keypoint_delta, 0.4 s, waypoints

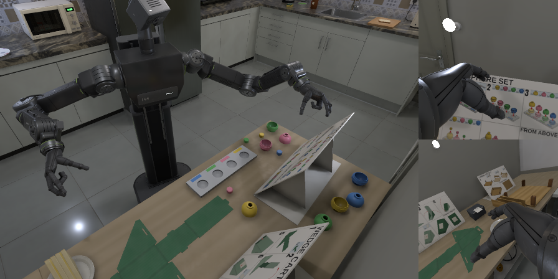R -404 564 477, 81 53 -25, -29 0 -96, 81, tips 13 -11 103, 20 89 104, 5 90 105, -8 34 56, -18 33 50. L 397 506 756, -14 64 -75, -94 14 30, 77, tips 13 6 104, 20 -84 105, 5 -85 105, -8 -34 56, -18 -32 50. Base. Camera 796, 0 65 76, 100 0 0

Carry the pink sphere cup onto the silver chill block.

R500500500500500500500500500t500500500r500500500l500499501 L438647555497489487514510508t500500500m500500500r500500500l500500500
